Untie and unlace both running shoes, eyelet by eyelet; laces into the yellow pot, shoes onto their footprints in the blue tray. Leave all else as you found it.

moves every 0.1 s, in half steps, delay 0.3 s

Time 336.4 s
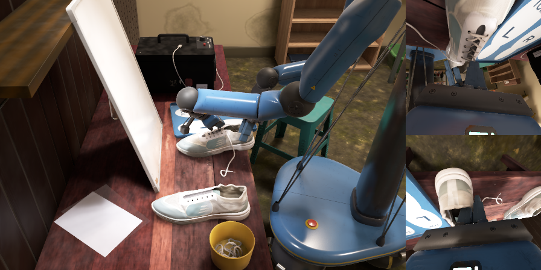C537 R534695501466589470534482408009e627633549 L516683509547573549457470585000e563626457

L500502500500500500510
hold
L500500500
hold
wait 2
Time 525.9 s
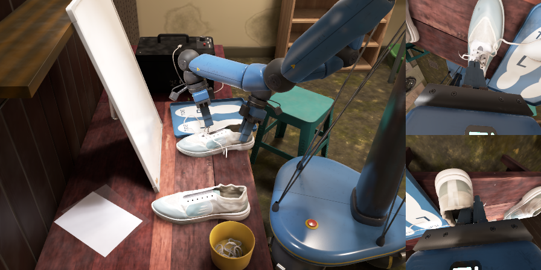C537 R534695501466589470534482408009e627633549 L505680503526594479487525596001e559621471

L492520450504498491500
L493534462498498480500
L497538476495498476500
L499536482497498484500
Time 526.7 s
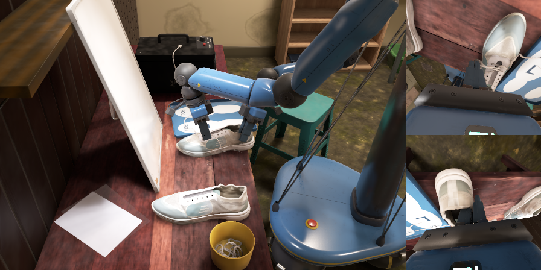C537 R534695501466589470534482408009e627633549 L503686487530595488484517597001e558623463

hold
L500500500500500500518
hold
hold
hold
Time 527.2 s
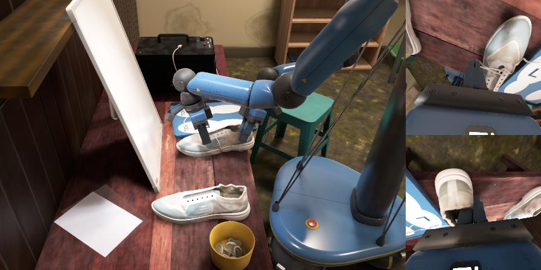C537 R534695501466589470534482408009e627633549 L503687486530595489484516597001e559623462

hold
hold
L500490500501500502500
L501474498502500506500
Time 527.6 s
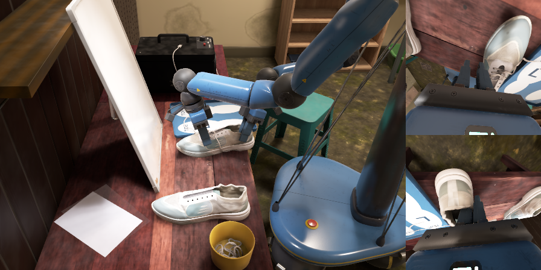C537 R534695501466589470534482408009e627633549 L503687486530595489484516597019e559623462

L501460498506500513500
L504452499511500524500
L512464521506502521500
L524492560496502507500
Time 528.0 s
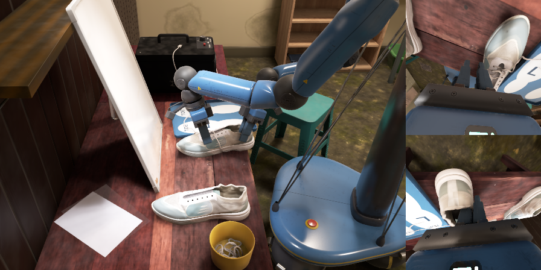C537 R534695501466589470534482408009e627633549 L503683486527596490483515597019e562625461

L529514585486504494500
L529520592482504487500
L527518578483504486500
L520512553486502487500
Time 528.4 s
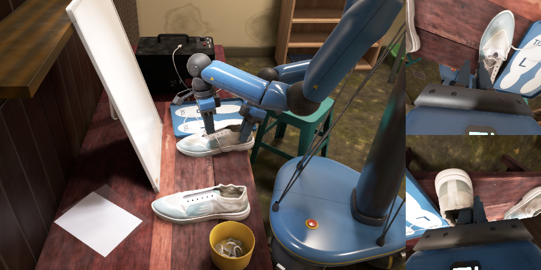C537 R534695501466589470534482408009e627633549 L508679497518598489484514598019e567626464

L511506530491500490500
L503502512
hold
hold
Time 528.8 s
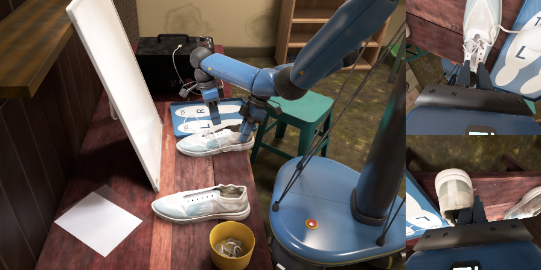C537 R534695501466589470534482408009e627633549 L512682510526594478487526596019e560620475

hold
L498516501497500497491
L498530501493500492500
L494532500493500490500
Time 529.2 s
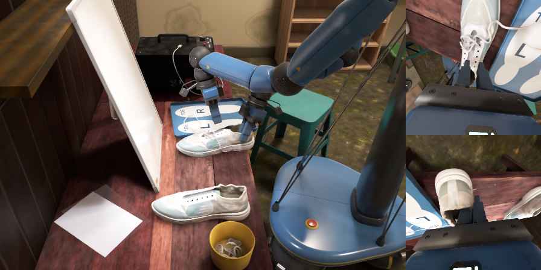C537 R534695501466589470534482408009e627633549 L513682510527594478487526596019e560620475

L489530497493500492500
L482520495
L476512495
L474508495
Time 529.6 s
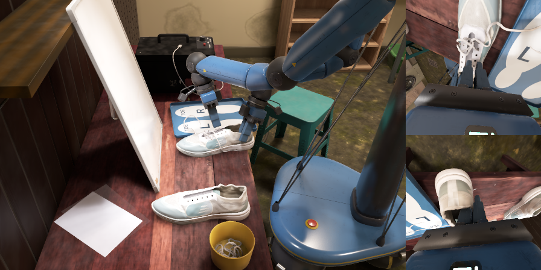C537 R534695501466589470534482408009e627633549 L512688510533591473489532594010e553614480

L474506497
L485504498
L496504499
hold
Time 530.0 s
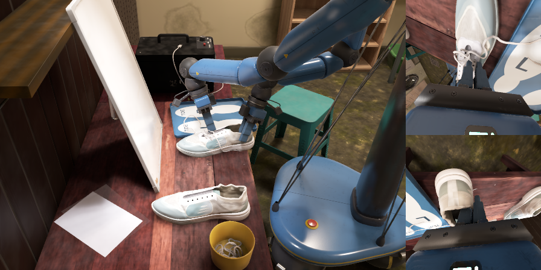C537 R534695501466589470534482408009e627633549 L507691509534590472489533594010e547609482

hold
L500502500500500500495
L500502500500500500495
L500502500500500500495
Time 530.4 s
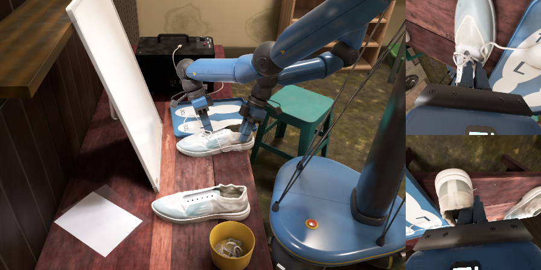C537 R534695501466589470534482408009e627633549 L505691509533590473489533594009e546608482

hold
hold
hold
hold
hold
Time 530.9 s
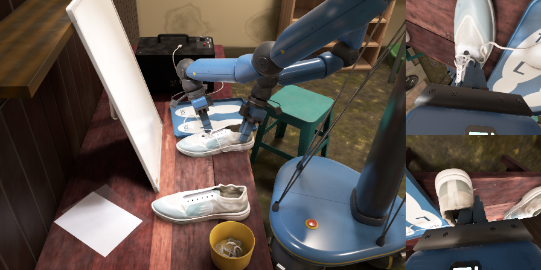C537 R534695501466589470534482408008e627633549 L505691509533590472489533594002e546608482

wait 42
L499498498
L500482487502500501500
L499462475503500503500
L496456466507498508500
L495456462512498513500
L497458461516500520500
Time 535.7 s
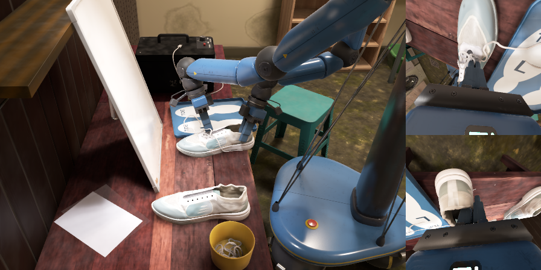C537 R534695501466589470534482408009e627633549 L505687506532591474489531594002e550613478

L495462462518500526500
L495478454515498516500
L493496446509498504500
L493520454503498489500
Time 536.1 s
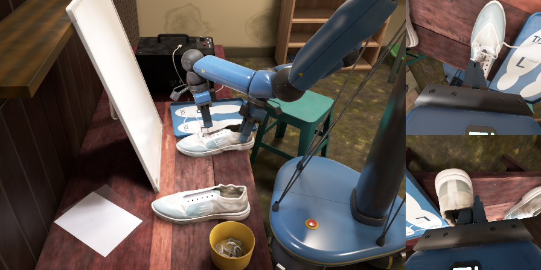C537 R534695501466589470534482408009e627633549 L504677497516598487484516597002e563624466

L495540468495498476500
L495542476496498478500
L497536482500498487500
L500524487
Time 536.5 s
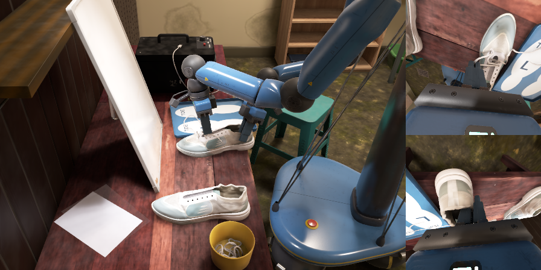C537 R534695501466589470534482408009e627633549 L503682488525596488484516597002e562624462

hold
hold
hold
hold
